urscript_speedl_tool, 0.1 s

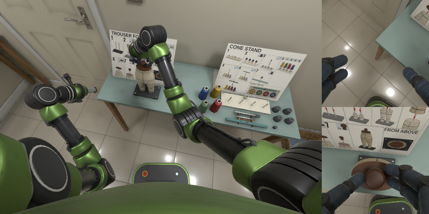R -91 560 547, 3 94 35, 100 -2 -3, 30, tips 0 -24 145, 12 22 145, -12 25 147. L -374 604 377, -21 87 45, 91 0 42, 82, tips 0 50 145, 12 -49 146, -12 -49 147. Base. Camera 1595, 0 89 46, 100 0 0

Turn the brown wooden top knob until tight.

speedl(in_tool([-0.005, 0.006, 0.000, 0.62, 0.03, -1.49]), a=5) # right
rq_move(199) # right
set_thumb([0.000, 0.000, 0.000]) # right
set_index([0.000, -0.040, 0.005]) # right
set_middle([0.000, -0.046, 0.000]) # right
speedl(in_tool([0.000, 0.000, 0.000, 0.00, 0.00, 0.00]), a=5) # left
rq_move(90) # left
set_thumb([0.000, 0.000, 0.000]) # left
set_index([0.000, 0.000, 0.000]) # left
set_middle([0.000, 0.000, 0.000]) # left
set_base([0.000, 0.000, 0.00])
